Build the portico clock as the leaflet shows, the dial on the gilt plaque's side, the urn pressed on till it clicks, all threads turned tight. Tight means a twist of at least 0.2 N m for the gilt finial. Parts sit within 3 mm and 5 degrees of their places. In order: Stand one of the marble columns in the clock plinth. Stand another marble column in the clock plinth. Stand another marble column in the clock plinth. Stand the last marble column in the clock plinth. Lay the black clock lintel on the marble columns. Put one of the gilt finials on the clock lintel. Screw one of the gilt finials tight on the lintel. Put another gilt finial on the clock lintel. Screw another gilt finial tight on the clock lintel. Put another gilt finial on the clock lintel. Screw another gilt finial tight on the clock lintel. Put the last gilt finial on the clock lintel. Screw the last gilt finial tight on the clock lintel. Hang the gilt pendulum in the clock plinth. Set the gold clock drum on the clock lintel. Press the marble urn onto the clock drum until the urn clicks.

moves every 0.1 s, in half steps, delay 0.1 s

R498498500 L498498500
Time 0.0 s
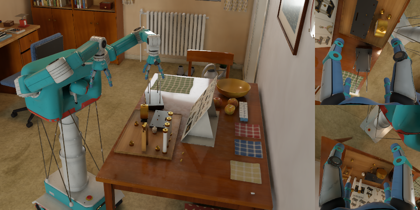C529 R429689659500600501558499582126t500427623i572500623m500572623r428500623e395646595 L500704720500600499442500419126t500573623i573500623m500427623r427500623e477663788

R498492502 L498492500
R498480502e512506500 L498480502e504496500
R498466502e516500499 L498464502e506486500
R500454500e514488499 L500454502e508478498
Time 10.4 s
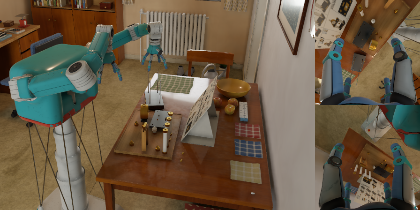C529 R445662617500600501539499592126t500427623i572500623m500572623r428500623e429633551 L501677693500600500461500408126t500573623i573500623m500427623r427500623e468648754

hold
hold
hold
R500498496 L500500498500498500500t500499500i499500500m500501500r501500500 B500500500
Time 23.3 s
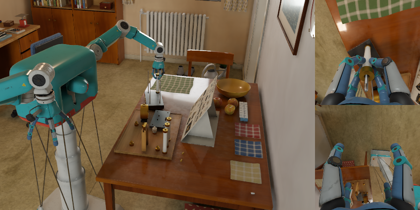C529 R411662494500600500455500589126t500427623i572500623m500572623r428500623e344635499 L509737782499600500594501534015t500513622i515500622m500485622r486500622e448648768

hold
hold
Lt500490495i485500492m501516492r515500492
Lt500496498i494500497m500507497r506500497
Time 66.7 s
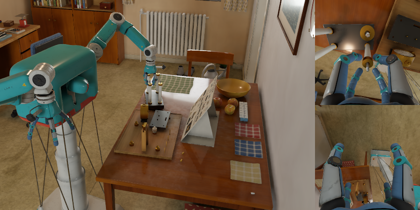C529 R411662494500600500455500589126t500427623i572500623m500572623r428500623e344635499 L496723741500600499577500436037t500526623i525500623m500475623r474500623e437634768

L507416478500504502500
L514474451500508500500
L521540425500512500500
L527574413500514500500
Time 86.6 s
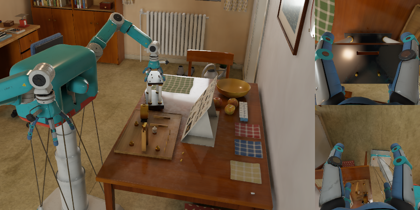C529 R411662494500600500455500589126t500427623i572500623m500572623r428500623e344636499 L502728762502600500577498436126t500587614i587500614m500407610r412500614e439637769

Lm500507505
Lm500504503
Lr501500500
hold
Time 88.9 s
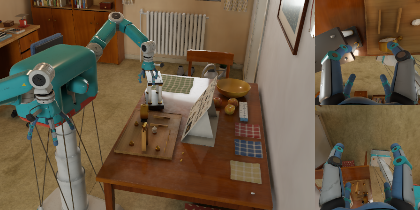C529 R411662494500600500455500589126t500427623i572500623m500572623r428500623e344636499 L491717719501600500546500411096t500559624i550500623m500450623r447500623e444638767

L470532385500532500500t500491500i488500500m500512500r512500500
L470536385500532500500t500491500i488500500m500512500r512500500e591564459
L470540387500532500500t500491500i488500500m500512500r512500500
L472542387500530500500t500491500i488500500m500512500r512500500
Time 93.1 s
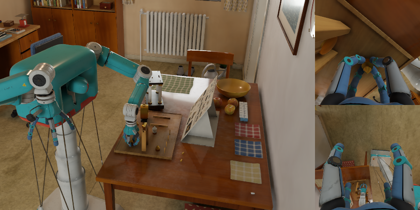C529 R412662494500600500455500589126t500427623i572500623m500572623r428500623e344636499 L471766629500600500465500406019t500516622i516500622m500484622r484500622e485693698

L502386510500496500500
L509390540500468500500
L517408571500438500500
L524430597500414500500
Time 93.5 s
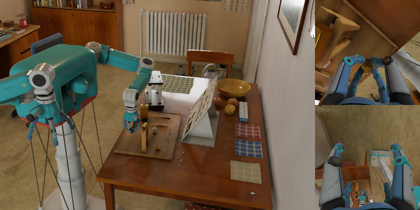C529 R412662493500600500455500589126t500427623i572500623m500572623r428500623e344636499 L473744635500600500480500402019t500516622i516500622m500484622r484500622e489682708

L528444611500404502500
L528450617500400502500
L528452617502398500500
L528452617502398500500e450438618
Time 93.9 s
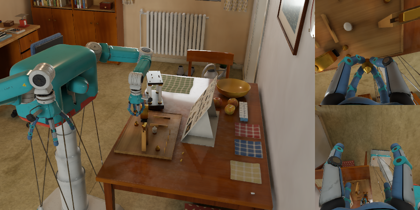C529 R412662494500600500455500589126t500427623i572500623m500572623r428500623e344636499 L478732659500600499549499413019t500516622i516500622m500484622r484500622e483673734

L530452617502398500500e440428608
L530454617502398500500e428424601
L530456617500398502500
L532458619500398500500
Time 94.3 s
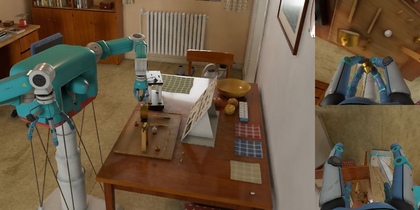C529 R412662494500600500455500589126t500427623i572500623m500572623r428500623e344635499 L485723684500600500596500471019t500516622i516500622m500484622r484500622e467656757

L531464621502398500500
L531466621502396500500
L533468623502394500500
L533472623502394500500
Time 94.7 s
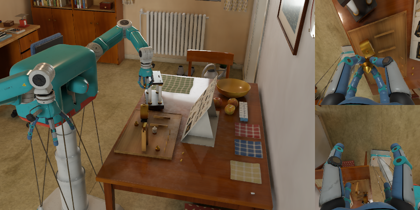C529 R412662494500600500455500589126t500427623i572500623m500572623r428500623e344636499 L491715710500600500589500547019t500516622i516500622m500484622r484500622e447640767

L533474623500392500500
L533478623500392500500
L533482625502392500500
L533484625502392500500e480490503
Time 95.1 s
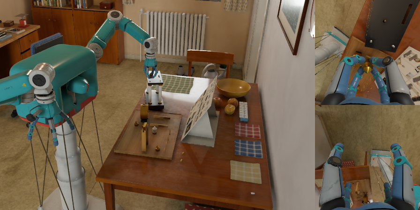C529 R411662494500600500455500589126t500427623i572500623m500572623r428500623e344636499 L498711737500600499527501596019t500516622i516500622m500484622r484500622e436631767

L533484625502394500500
L533486623500394500500
L531488623500392500500
L528496617502396500500
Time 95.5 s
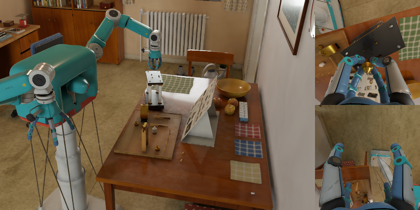C529 R411662494500600500455500589126t500427623i572500623m500572623r428500623e344636499 L505708764500600499449501586019t500516622i516500622m500484622r484500622e436632768

L526504603502406500500
L516522565502442500500
L507536530502478500500
L502526508
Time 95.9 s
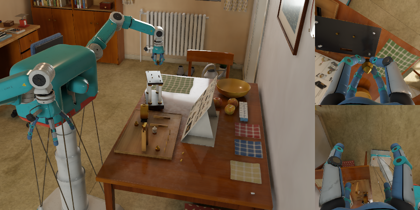C529 R412662494500600500455500589126t500427623i572500623m500572623r428500623e344636499 L509711782500600499411500546019t500516622i516500622m500484622r484500622e441637768

hold
hold
hold
hold
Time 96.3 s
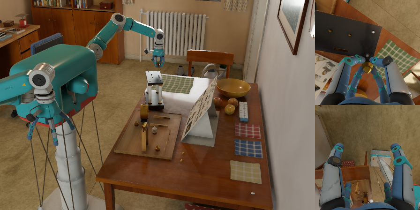C529 R411662494500600500455500589126t500427623i572500623m500572623r428500623e344636499 L509714782500600500411500546019t500516622i516500622m500484622r484500622e442637768

L498518500500478500500
L498534498500458500500
L498534498500466500500
L498524500500482498500
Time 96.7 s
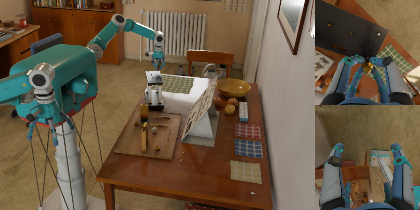C529 R412662494500600500455500589126t500427623i572500623m500572623r428500623e344636499 L509719782500600500404500527019t500516622i516500622m500484622r484500622e443639768

L498516500500492498500
L498512500
hold
hold
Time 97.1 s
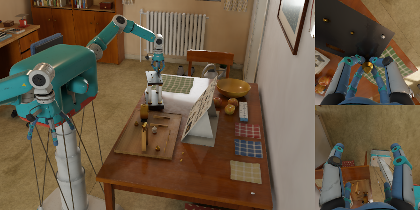C529 R411662494500600500455500589126t500427623i572500623m500572623r428500623e344636499 L509723782501600500403501524019t500516622i516500622m500484622r484500622e443640768

hold
L500498500500522500500
L500500500500558500500
L500500500500584500500
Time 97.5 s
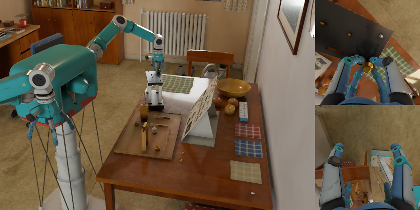C529 R411662494500600500455500589126t500427623i572500623m500572623r428500623e344636499 L509723782501600500409501542019t500516622i516500622m500484622r484500622e444640768

L500500500500592500500
L500502500500592500500
L500500500500594500500
L500500500498594502500
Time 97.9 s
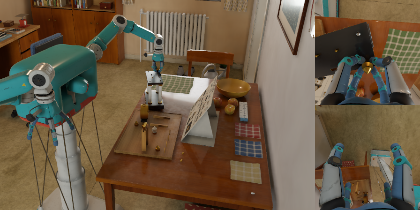C529 R411662494500600500455500589126t500427623i572500623m500572623r428500623e344636499 L509723782501600500457500590019t500516622i516500622m500484622r484500622e444640768

L500500500498594502500
L500500500500594500500
L500500500500594498500
L500500500500594500500
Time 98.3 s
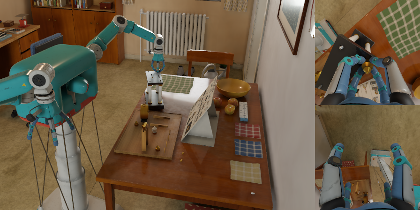C529 R411662494500600500455500589126t500427623i572500623m500572623r428500623e344636499 L509723782500600500525500597019t500516622i516500622m500484622r484500622e444640768

L500500500500592500500
L500500500498592500500
L500500500498594500500
L500500500500594500500
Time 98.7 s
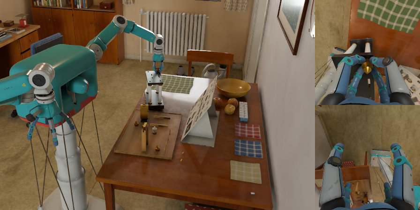C529 R411662494500600500455500589126t500427623i572500623m500572623r428500623e344636499 L509723782500600499581500559019t500516622i516500622m500484622r484500622e444641768

L500500500500594500500i483501491m501518490r516501491
L500500500500594500500i483501491m501518490r516501491
L500500500498594500500i483501491m501518490r516501491
L500498500498594498500i483501491m501518490r516501492
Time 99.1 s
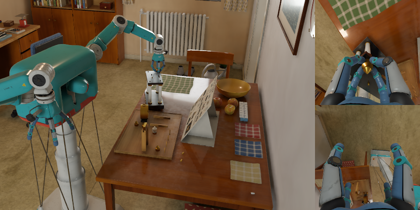C529 R411662494500600500455500589126t500427623i572500623m500572623r428500623e344636499 L509723782500600500600500494019t500516622i516500622m500484622r484500622e444641768

L500498500500592498500i483501491m501518490r516501492
L500498500500592500500i483501492m501518491r516501492
L500498500500594500500i483501491m501518490r516501491
L500498500500594500500i483501491m501518490r516501491
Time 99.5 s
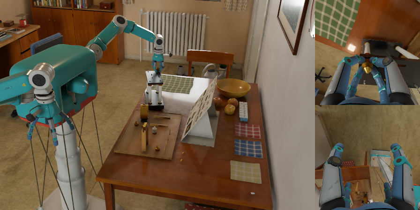C529 R411662494500600500455500589126t500427623i572500623m500572623r428500623e344636499 L509723782500600500573500432019t500516622i516500622m500483622r484500622e444640768

L500500500500594500500i484501491m501518490r516501491
L500500500498594500500i484501491m501518490r516501491
L500498500498594500500i484501491m501518490r516501491
L500500500500594500500i484501492m501518491r516501492
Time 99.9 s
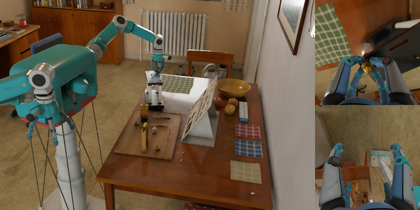C529 R411662494500600500455500589126t500427623i572500623m500572623r428500623e344636499 L509723782500600499512499401019t500516622i516500622m500484622r484500622e444640768

L500500500500594500500i484501492m501518491r516501492
L500500500500592500500i484501492m501518491r516501492
L500500500498592500500i484501491m501518490r516501491
L500500500498594500500i484501491m501518490r516501491
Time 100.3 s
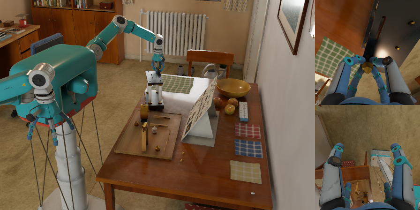C529 R411662494500600500455500589126t500427623i572500623m500572623r428500623e344636499 L509723782500600500446500416019t500516622i516500622m500484622r484500622e444640768

L500500500500594500500i484501491m501518490r516501491
L500500500500580500500i484501492m501518491r516501492
L500500500500544500500i484501492m501518491r516501492
Li484501492m501518491r516501492
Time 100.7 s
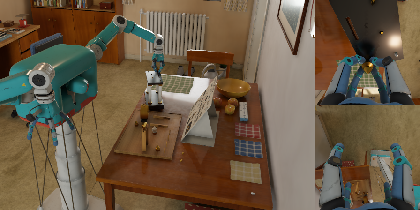C529 R411662494500600500455500589126t500427623i572500623m500572623r428500623e344636499 L509723782500600500411500455019t500516622i516500622m500484622r484500622e444640768

Li484501492m501518491r516501492
Li484501492m501518491r516501492
L500498500500500500500t500492496i490501496m500511495r510501496
Lt500499499i498500499m500502499r502500499
Lt500501500i501500500m500499500r499500500
Lt500502500i502500500m500498500r498500500
Lt500503500i503500500m500497500r497500500
Lt500507500i507500500m500494500r494500500
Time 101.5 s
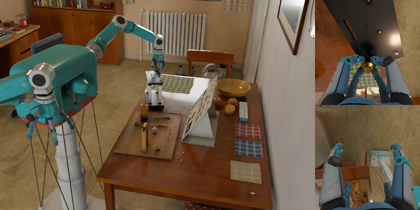C529 R411662494500600500455500589126t500427623i572500623m500572623r428500623e344636499 L509723782500600500410500456024t500519623i518500622m500481623r481500622e444640768

Lt500507500m500494500r493500500
Lm500495500r495500500
Li503500501r497500501
hold
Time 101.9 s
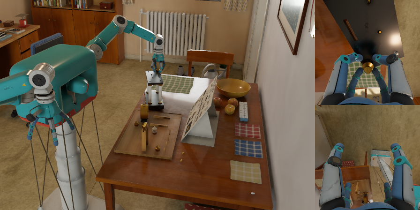C529 R411662494500600500455500589126t500427623i572500623m500572623r428500623e344636499 L509723782500600500410500456036t500525623i524500623m500476623r475500623e444640768

L498498502500482500500
L500496502500438500500i501500500m500499500
L500494500500400500500
L500494500500386500500
